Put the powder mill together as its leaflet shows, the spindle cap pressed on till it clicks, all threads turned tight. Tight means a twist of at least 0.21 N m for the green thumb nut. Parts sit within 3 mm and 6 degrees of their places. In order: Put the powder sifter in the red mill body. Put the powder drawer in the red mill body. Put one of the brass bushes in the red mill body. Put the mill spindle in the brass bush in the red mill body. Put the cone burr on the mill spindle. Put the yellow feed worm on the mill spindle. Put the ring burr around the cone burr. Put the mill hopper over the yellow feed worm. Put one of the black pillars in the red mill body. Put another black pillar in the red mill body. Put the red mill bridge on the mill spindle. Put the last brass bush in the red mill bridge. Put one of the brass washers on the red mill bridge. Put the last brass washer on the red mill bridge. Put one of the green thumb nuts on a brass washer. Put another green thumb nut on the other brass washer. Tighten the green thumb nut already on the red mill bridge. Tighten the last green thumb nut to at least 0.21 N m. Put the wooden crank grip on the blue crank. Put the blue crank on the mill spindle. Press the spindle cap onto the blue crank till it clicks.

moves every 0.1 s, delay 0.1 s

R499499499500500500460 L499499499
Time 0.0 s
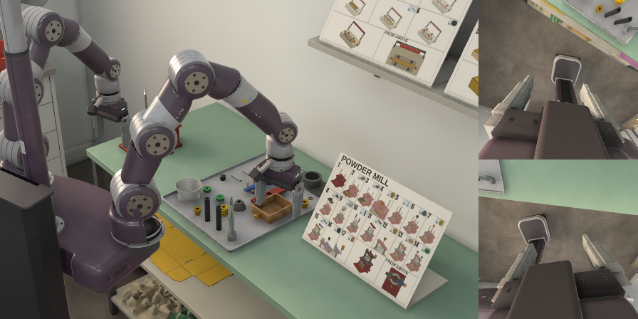C531 R523773634499600500582500443094e472671618 L408774724500600500582500443094e376670684

R496500502500500500460
R492502507500500500460
R484504517500500500476
R476507526 L498500500
R470509533
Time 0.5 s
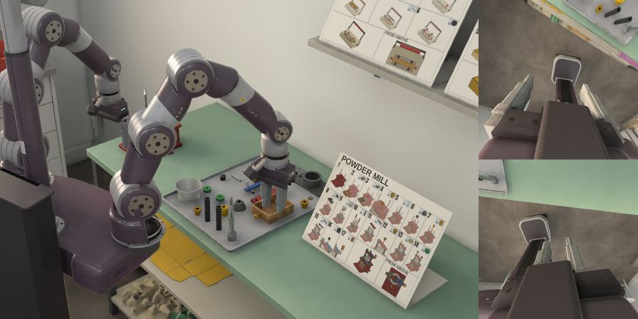C531 R519774639499600499582500443032e471671620 L408774724500600500582500443094e376670684

R467511538
R465511540
R465511540
R465511540
R466512538
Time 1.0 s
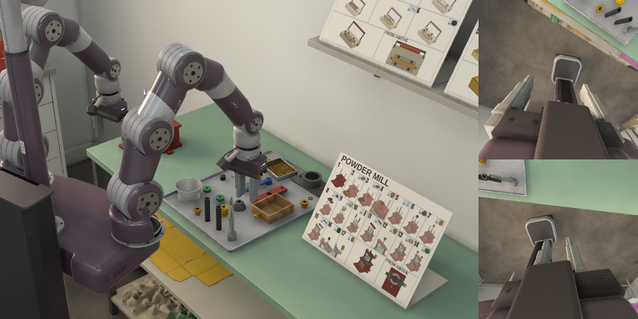C531 R500781661500600499582499443032e465672632 L408774724500600500582500443094e376670684

R468511535
R472509531
R480506522
R486504514
R492502507
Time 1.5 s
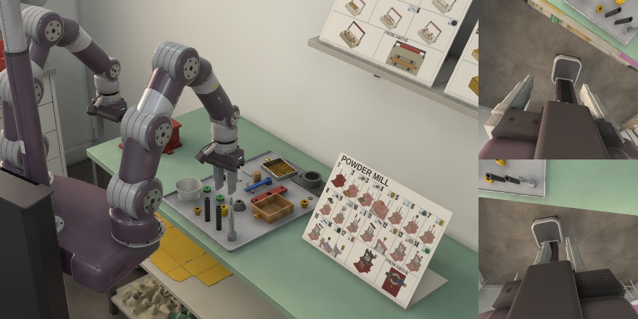C531 R488786676500600499582499443032e462675641 L407774724500600500582500443094e376670684

R497500503
hold
R500499499501500500500
hold
R499499499
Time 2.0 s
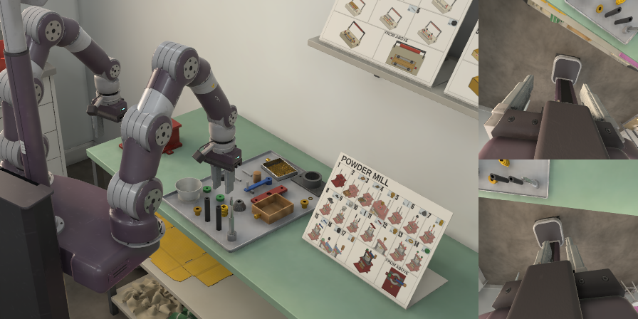C531 R488786677500600500582500443032e462675641 L407774724500600500582500443094e376670684

B500501498
B500503494
B500506487
B500509480
B500513474
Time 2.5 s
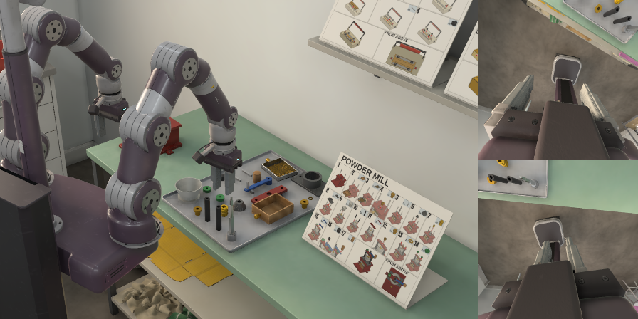C531 R488786674500600500580500440032e460675640 L409774725500600500580500440094e377670685

B500516468
B500519461
B500521456
B500524450
B500526445
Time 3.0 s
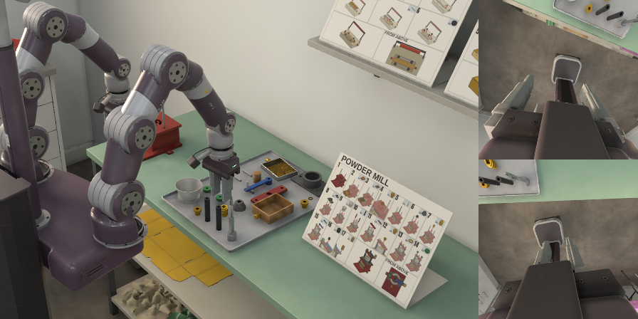C531 R486786665500600500570500429032e454675635 L416774727500600500570500429094e378670693

B500529439
B501531435
B501533431
B501535427
B501537423
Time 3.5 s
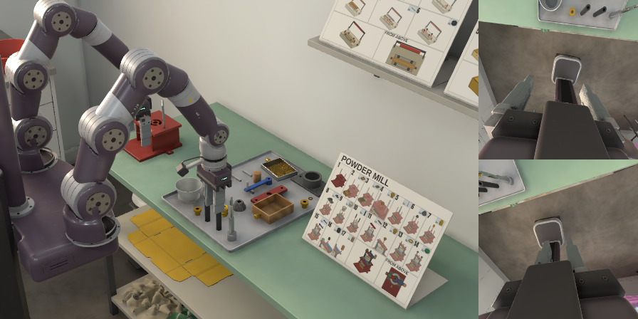C531 R481786651500600500551500414032e442675630 L428774728500600500551500414094e382670704

B502538420
B502539417
B501540416
B501542414
B502542413
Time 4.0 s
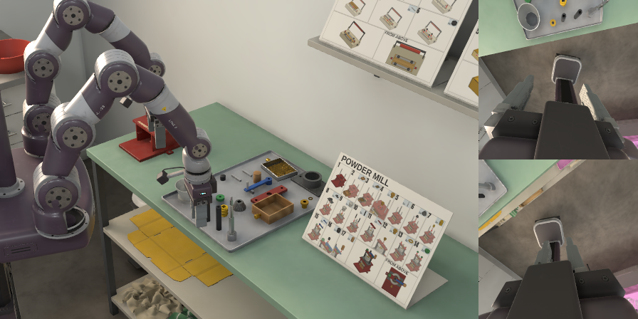C531 R471786638500600500526500403032e430675628 L441774726500600500526500403094e390670714

B502541414
B502541414
B502542413
B502541415
B501540416
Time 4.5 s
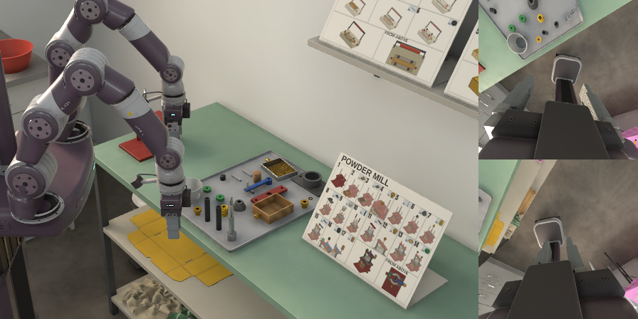C531 R455786626500600500494500400032e413675630 L454774720500600500494500400094e402670724

B501539418
B501537422
B502537424
B501535428
B501532432
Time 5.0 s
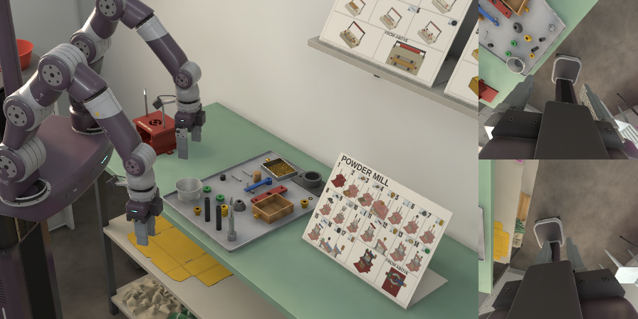C531 R438786621500600500465500406032e399675636 L465774710500600500465500406094e416670730

B501530436
B501528442
B500525447
B500523451
B500521457
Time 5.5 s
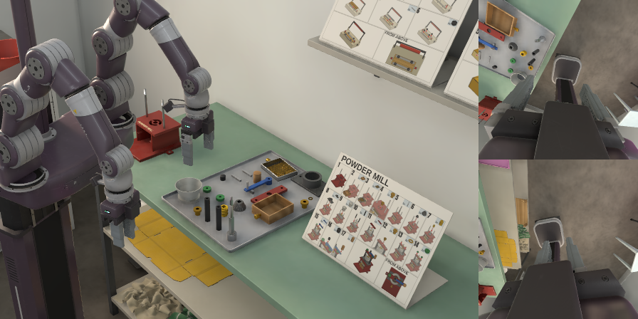C531 R425786619500600500445500416032e389675644 L470774701500600500445500416094e428670731

B500518463
B500514470
B500511476
B500509482
B500505489
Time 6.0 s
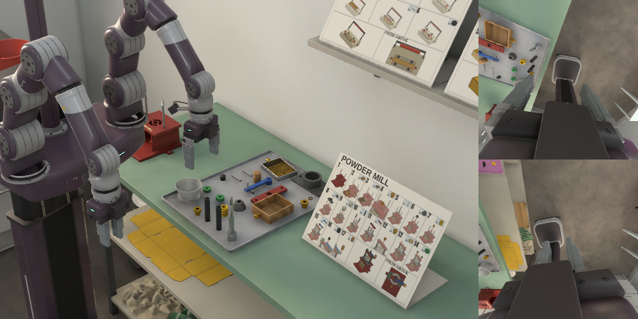C531 R418786620500600500436500423032e385675649 L473774696500600500436500423094e435670730

hold
hold
hold
hold
hold
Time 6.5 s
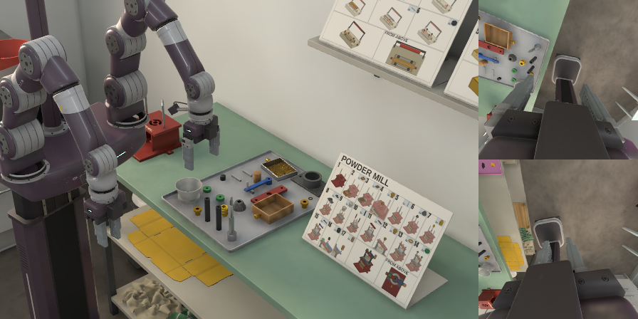C531 R417786620500600500435500424032e384675649 L473774695500600500435500424094e435670730

hold
hold
hold
L502503507500500499460
L506508515499501499460
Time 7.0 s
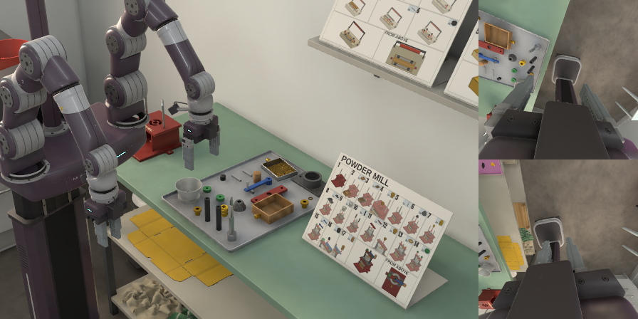C531 R417786620500600500435500424032e384675649 L473775696501600500435500424089e436670730

L511515526498502499460
L515521534498503498463
L518525541498503497500
L520526544498503496500
L519527545498503496500
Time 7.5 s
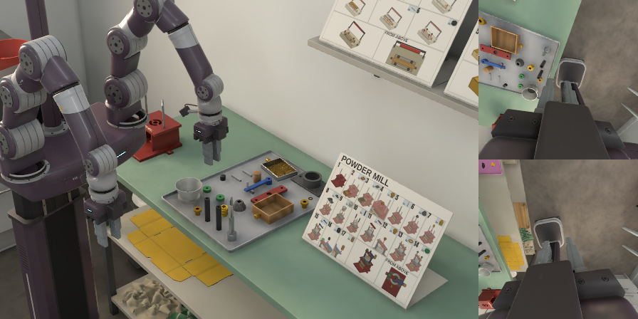C531 R417786620500600500435500424032e384675649 L481785711503600496432499427021e441672733

L519527546498504496500
L520527546498504496500
L520527545498503496500
L520528545498503497500
L520527545499503497500
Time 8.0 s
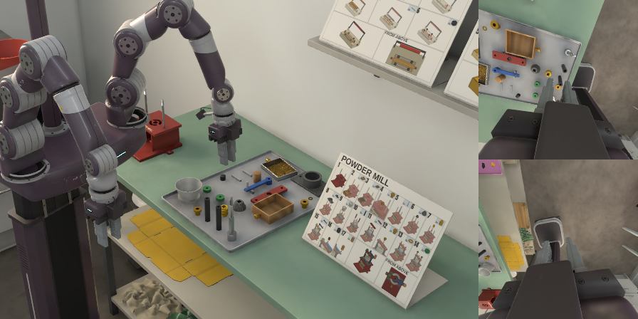C531 R417786620500600500435500424032e384675649 L494801736508599489426498432021e458682746

L519527545499503496500
L519528545498503496500
L520527545498503496500
L520527544498504497500
L520527544498504497500
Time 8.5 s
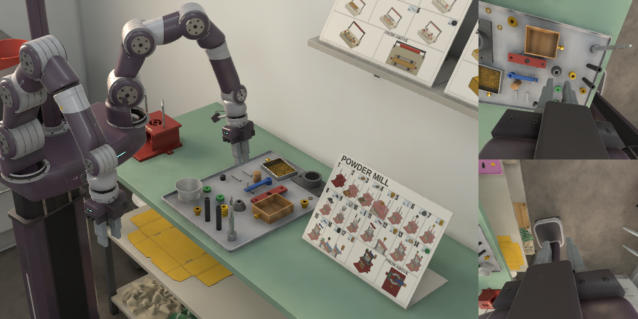C531 R417786620500600500435500424032e384675649 L504815758512598484423499436021e466694759

L520527544498503497500
L520527544498503496500
L520527544498503496500
L520526544497503496500
L520526544497503497500
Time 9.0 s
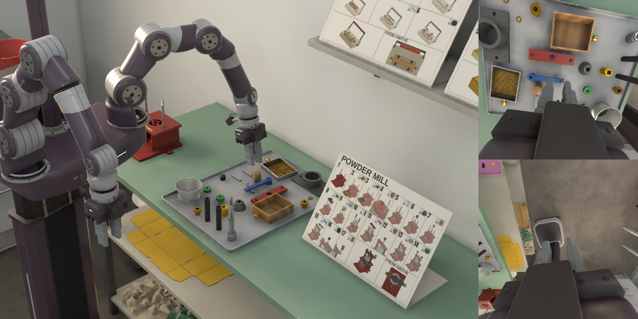C531 R417786620500600500435500424032e384675649 L516831783515596477418499442021e473717780

L520527545498503497500
L519526543498503497500
L518523539498503497500
L515519533498502497500
L511514523499501497500
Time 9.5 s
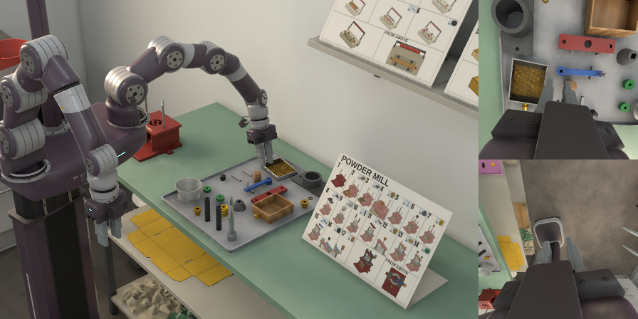C531 R417786620500600500435500424032e384675649 L526843802516595472415498447021e476737791

L506508514500501498500
L503503507
hold
hold
L499499500
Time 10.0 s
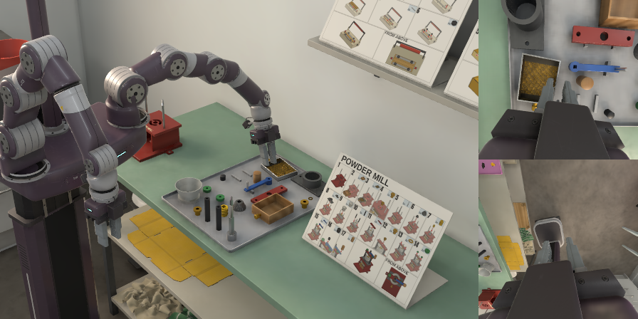C531 R417786620500600500435500424032e384675649 L529847808517594471415499448021e476747795

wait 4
L498498499
hold
hold
hold
L499503500
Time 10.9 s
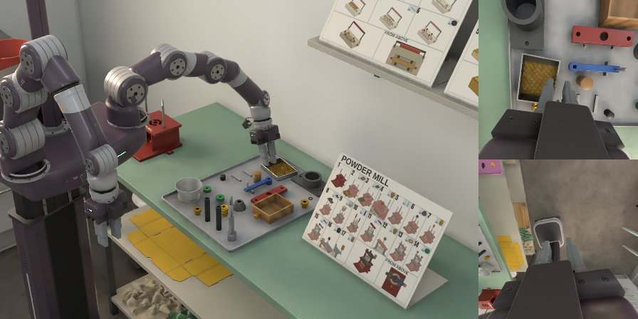C531 R417786620500600500435500424032e384675649 L529847808518594471415500448021e476747795

L499508500
L500515500
L501518500
L500516500
L499510500
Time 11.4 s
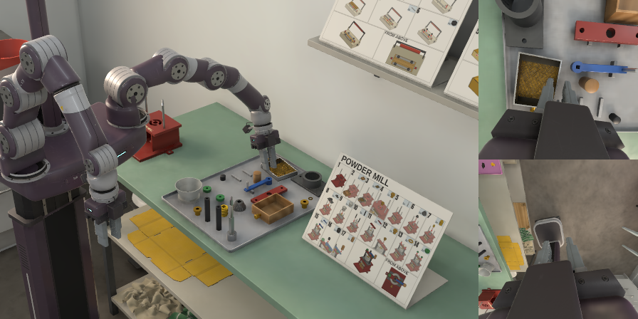C531 R417786620500600500435500424032e384675649 L529854808517594471415499448021e476756794

hold
L498500499500500500479
hold
L499499500
hold
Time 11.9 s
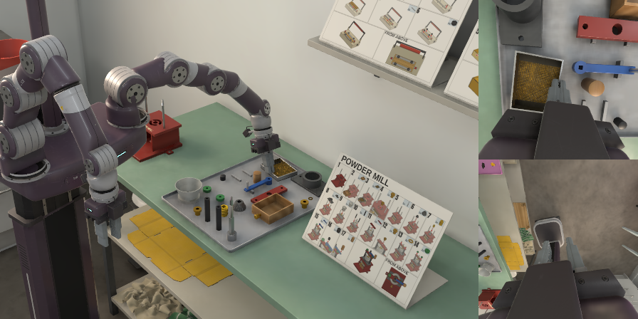C531 R417786620500600500435500424032e384675649 L529856808517594471415499448002e475757794

L499498500
L499492500
L499485500500499499500
L496481497500492499500
L493482493500485500500
L491495492500483501500
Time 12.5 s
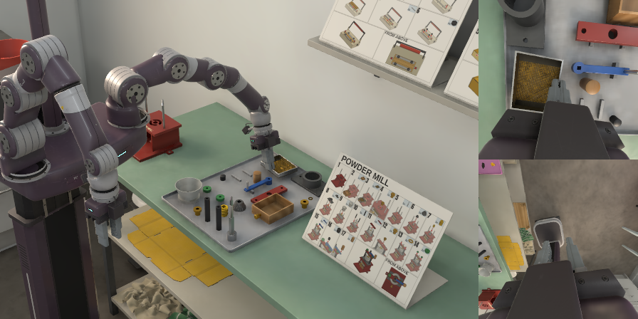C531 R417786620500600500435500424032e384675649 L529851807521594472419500441002e475747794

L492510493500485500500
L495516496500490500500
L498512499
L500506500
L499502500500500499519
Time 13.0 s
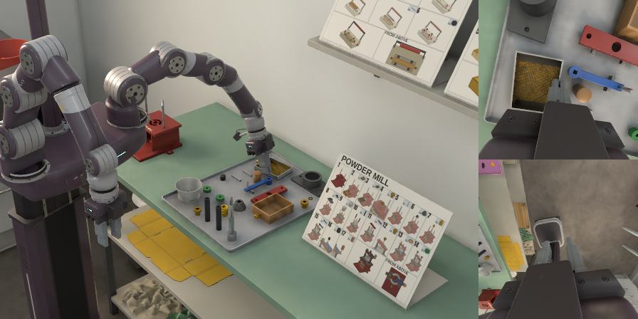C531 R417786620500600500435500424032e384675649 L526855805524594476431499427002e475749793

hold
hold
hold
L499498500500500500510
L499494500
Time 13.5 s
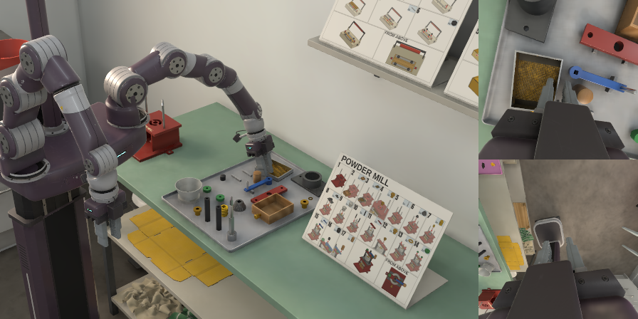C531 R417786620500600500435500424032e384675649 L526856805525594476431500427021e474749793

L499488501
L497480505502500502500
L494476511504501505500
L491484524508501509500
L487496537512500514500
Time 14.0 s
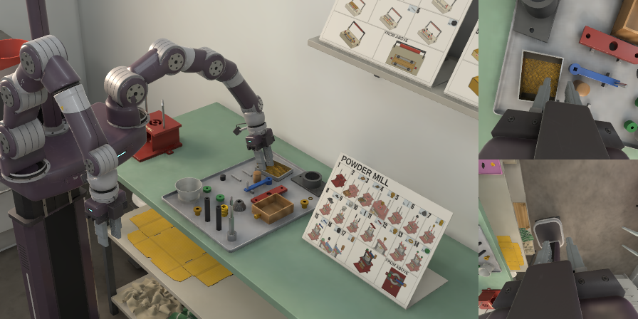C531 R417786620500600500435500424032e384675649 L525848808521596480431500428031e475741794

L486502538513500514500
L488502532511500512500
L491501522508500508500
L494500513506500505500
L496499506
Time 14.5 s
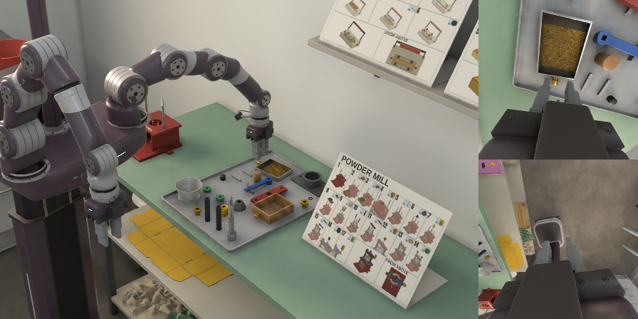C531 R417786620500600500435500424032e384675649 L520848824502600498431500428031e476745795

L498499502
hold
hold
hold
hold
L499504500500500501500
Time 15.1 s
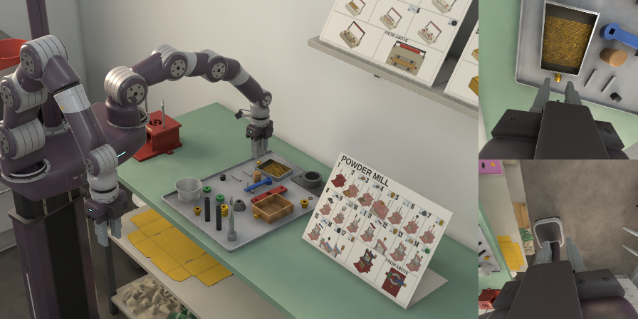C531 R417786620500600500435500424032e384675649 L520849825500600500431500428031e476746795

L500510500
L500518499
L500522499500500500500
L500518499
L499511500
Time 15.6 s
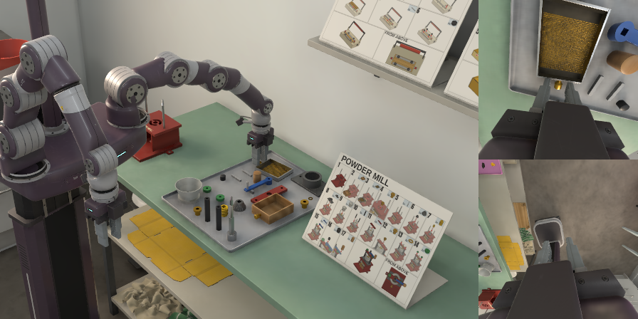C531 R417786620500600500435500424032e384675649 L521858825499600499431499428031e476757794

L499505500
hold
L498501500500500500469
hold
L498501499
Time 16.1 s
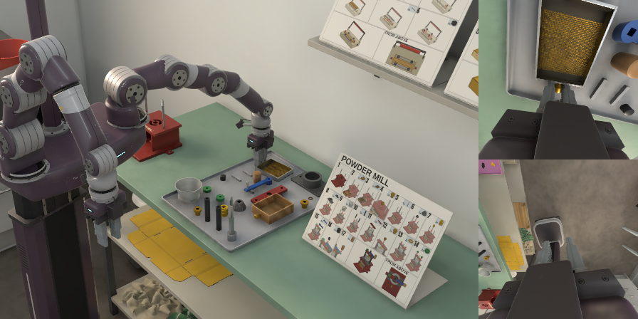C531 R417786620500600500435500424032e384675649 L521859825499600500431499428015e476758794

hold
L498497499
L498490499
L498478495
L495467486
L491461476
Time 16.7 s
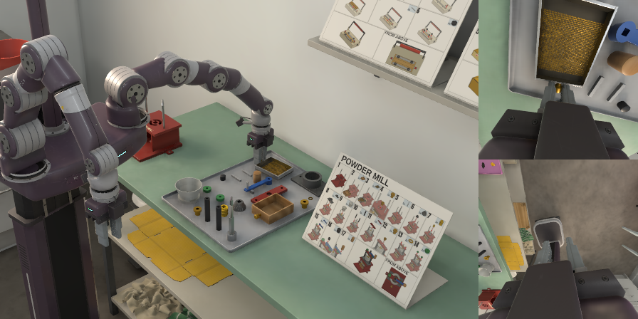C531 R417786620500600500435500424032e384675649 L521855825499600500431499428015e477752794

L488460466
L487461460499499501500
L487462458
L487463459499499501500
L487463460
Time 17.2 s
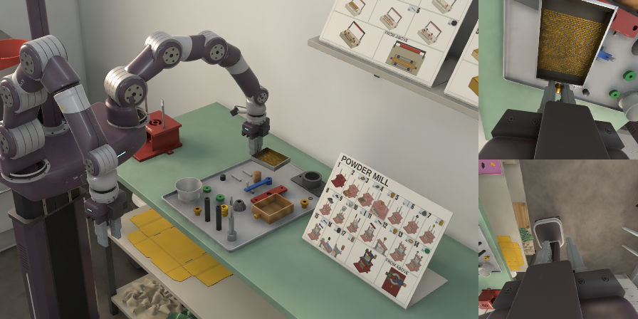C531 R417786620500600500435500424032e384675649 L514833805500600501432500427015e476719783

L486463459499499500500
L486463459
L487462459
L487463459499499501500
L487463459
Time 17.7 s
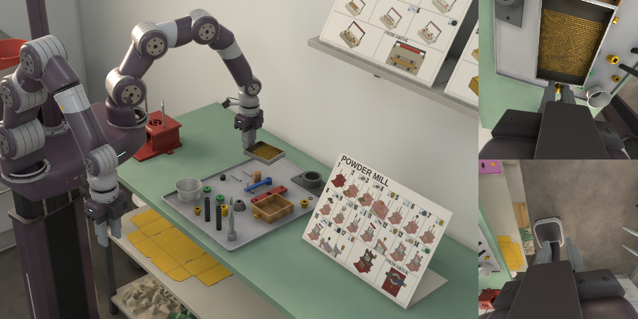C531 R417786620500600500435500424032e384675649 L508814784500600501433501426015e468699769

L486463459
L486463459
L487463459499499500500
L488466462
L489470468
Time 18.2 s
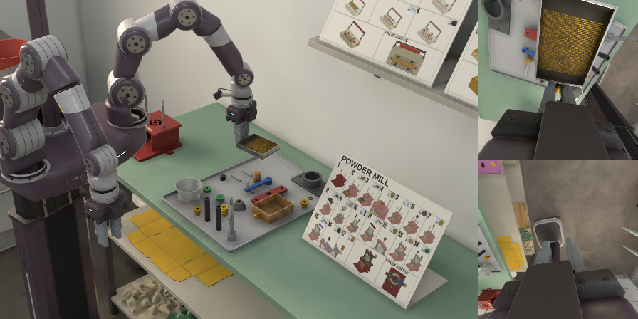C531 R417786620500600500435500424032e384675649 L502797765500600501434501425015e458686757

L491477475
L494484483
L496490490
hold
hold
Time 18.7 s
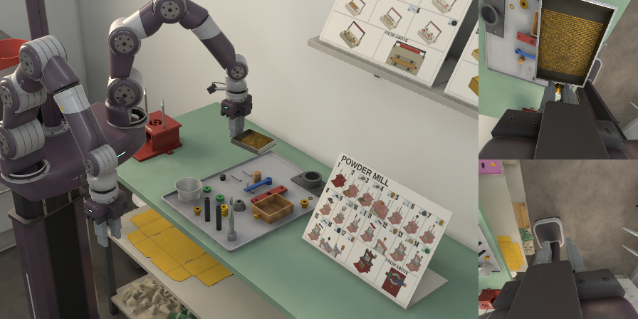C531 R417786620500600500435500424032e384675649 L498787753500600500434500425015e450679751

hold
hold
hold
B498499508
B494498522
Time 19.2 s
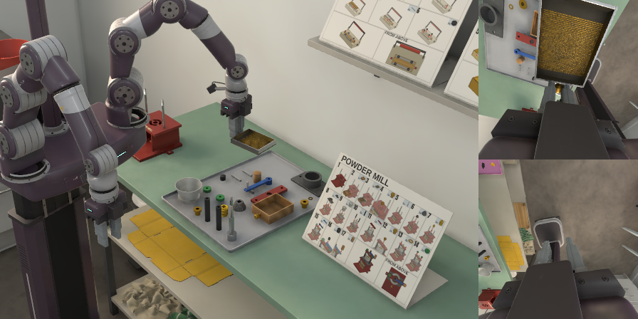C531 R417786620500600500435500424032e384675649 L498787753500600500434500425015e450679751

B489496538
B485495551
B483493562
B481492569
B480492571
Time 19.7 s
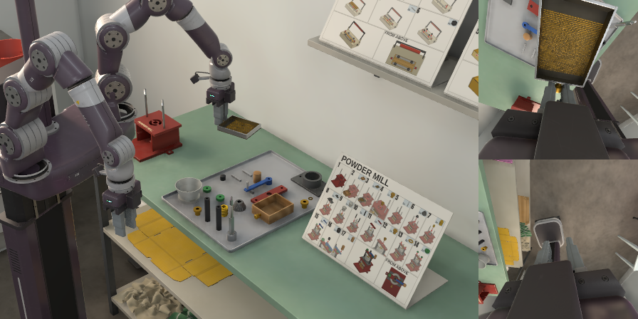C531 R428786634500600500452500413032e390675656 L481787780500600500451500413015e434679768

B480492570
B482492566
B485494557
B488495546
B491497530
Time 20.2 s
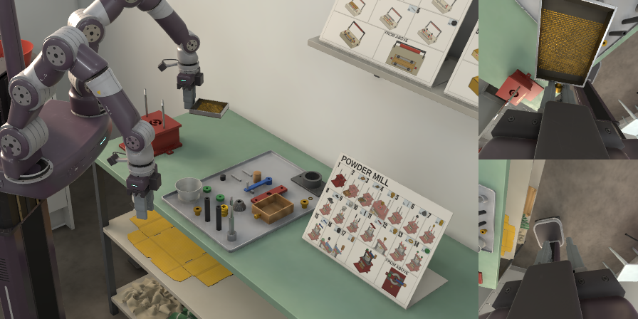C531 R437786651500600500472500404032e396675664 L456787805500600500471500404015e414679783

B495499515
B498501510
L501499499500499500500 B498503518
B496506534
L498499502 B495509548
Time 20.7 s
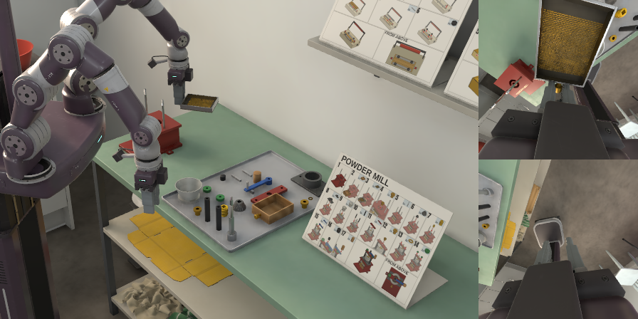C531 R441786656500600500478500402032e397675666 L450787811500600500478500402015e409679787

B493511559
B491512567
B491513572
L499499499 B491513572
B491512569
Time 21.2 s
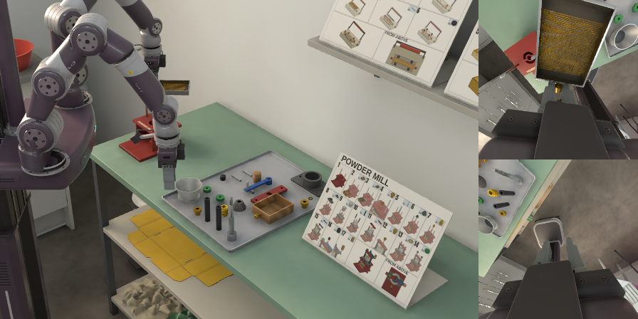C531 R452786690500600500505500400032e408675688 L420787842500600500504500400015e387679808

B492510560
B494509550
B496507537
B498504521
B500502510
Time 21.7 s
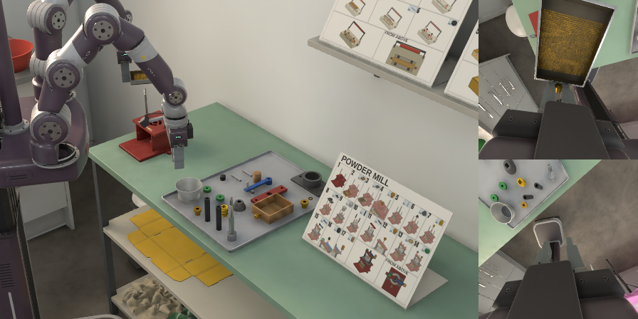C531 R454786710500600500520500402032e411675701 L399787856500600500520500402015e372679816

B502503513
B505507527
B508512542
B511515555
B512518565
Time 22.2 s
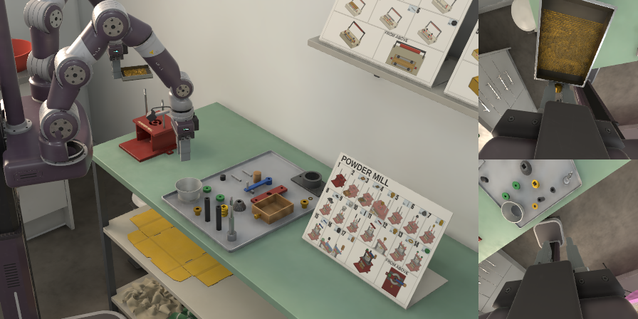C531 R458786724500600500530501405032e415675710 L389786863500600500530500405015e366679821

B513520571
B513520572
B513520572
B511518566
B510515556
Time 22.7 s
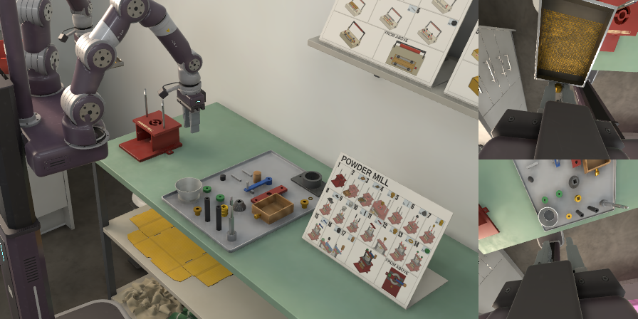C531 R462786766500600500553500415032e423675740 L359787883500600500553500415015e348679835

B508512544
B505508529
B502504513
hold
hold
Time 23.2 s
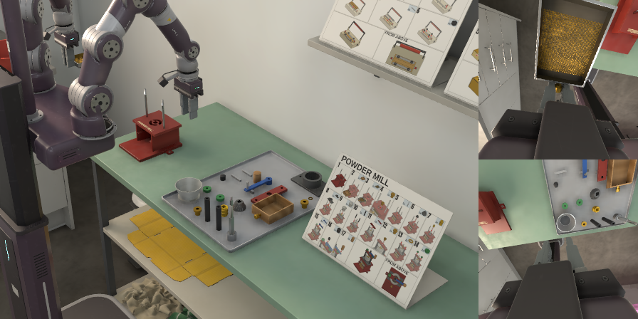C531 R459786784500600500563500422032e424675757 L343787888500600500563500422015e336679840

hold
hold
hold
hold
hold
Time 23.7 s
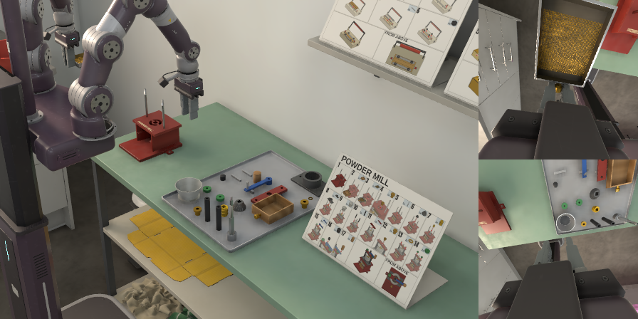C531 R459786784500600500563500422032e424675757 L344787888500600500563500422015e337679841

hold
hold
hold
hold
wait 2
R503504495
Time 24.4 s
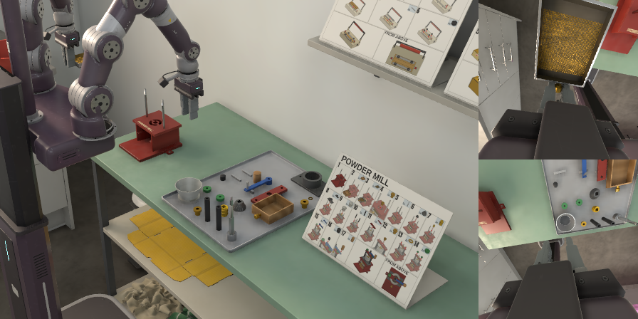C531 R459786784500600500563500422032e424675757 L344787888500600500563500422015e337679841

R509509491
R517517485
R523525479
R528531475
R531533473
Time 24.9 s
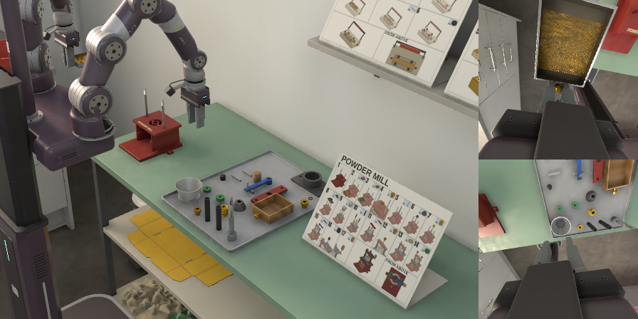C531 R467795777499600500563501422032e435682757 L344787888500600500563500422015e337679841

R531533472
R531533472499499499500
R531534472
R531534473
R532534473500500498500
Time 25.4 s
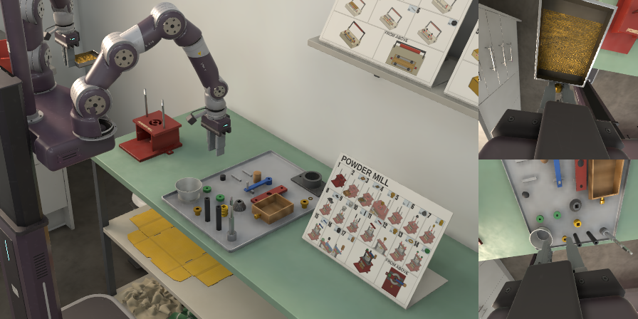C531 R484813763498600500563501423032e453698752 L344787888500600500563500422015e337679841

R532533473
R532533472
R531533472
R531533473
R530532474
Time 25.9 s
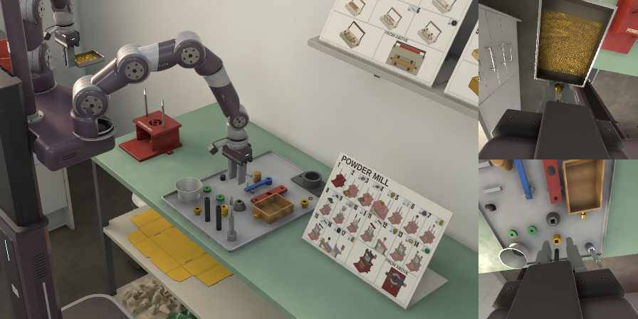C531 R501832749499600500564501423032e466717743 L344787888500600500563500422015e337679840

R527528477
R522523481
R515516487
R508509492500499499500
R504504496
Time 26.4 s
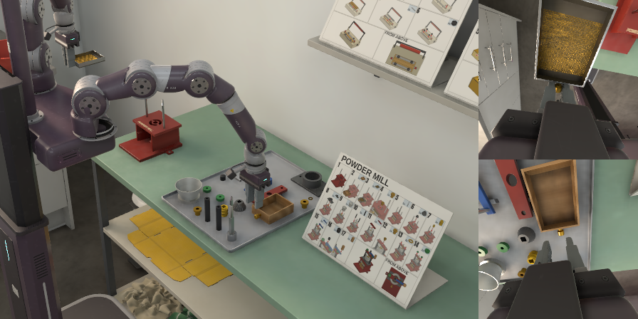C531 R512844739499600500564501423032e470732737 L344787888500600500563500422015e337679840

R502501498
hold
hold
hold
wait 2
R498498500
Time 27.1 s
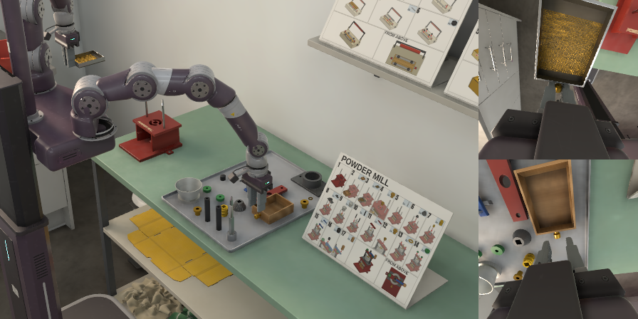C531 R513845739500600500564500423032e470733736 L344787888500600500563500422015e337679841

hold
hold
hold
R499505501
R499512502
R499520501
